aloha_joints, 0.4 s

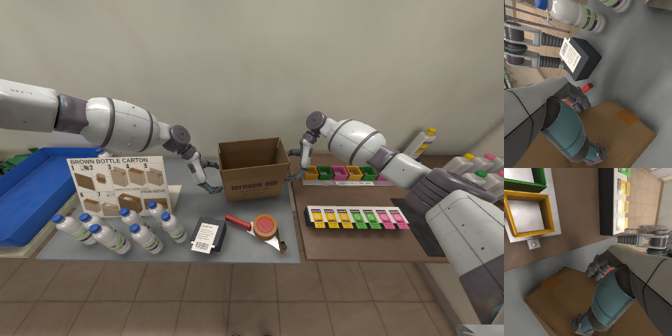R joints 71 38 -66 73 102 -95 171, 714 -162 940, 14 74 -66, -84 -26 -47, 86, tips 24 5 153, 34 110 155, 9 113 154. L joints 115 41 -139 95 149 -45 173, 651 159 940, 41 -63 -66, 88 7 47, 82, tips 29 -8 154, 34 -110 155, 12 -112 153. Torso joints 551. Base. Head 0 46. Camera 133 0 1533, 70 0 -72, 0 -100 0
[2.014, 0.719, -2.432, 1.656, 2.596, -0.783, 3.017, 0.69, 0.029, -0.008, 0.154, 0.034, -0.110, 0.155, 0.012, -0.112, 0.153, 1.247, 0.661, -1.146, 1.276, 1.781, -1.659, 2.990, 0.72, 0.024, 0.005, 0.153, 0.034, 0.110, 0.155, 0.009, 0.113, 0.154, 0.551, 0.000, 0.000, 0.000, 0.001, 0.799]

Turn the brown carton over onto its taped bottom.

[1.966, 0.700, -2.409, 1.558, 2.683, -0.934, 3.011, 0.69, 0.021, -0.007, 0.154, 0.034, -0.109, 0.155, 0.009, -0.109, 0.154, 1.278, 0.597, -1.174, 1.137, 1.810, -1.772, 2.994, 0.79, 0.011, 0.000, 0.152, 0.034, 0.110, 0.155, 0.007, 0.117, 0.155, 0.551, 0.000, 0.000, 0.000, 0.004, 0.800]
